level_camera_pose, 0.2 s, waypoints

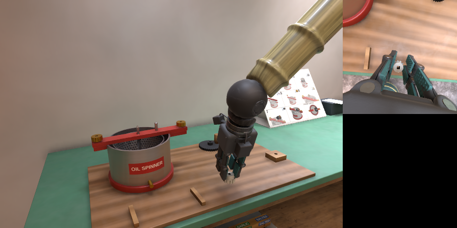R 146 328 562, -7 94 34, 98 0 22, 26. Camera 410, -1 28 96, 100 5 0
R536582391493594534598500522026

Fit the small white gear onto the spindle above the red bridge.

R528574393493594534598500522014
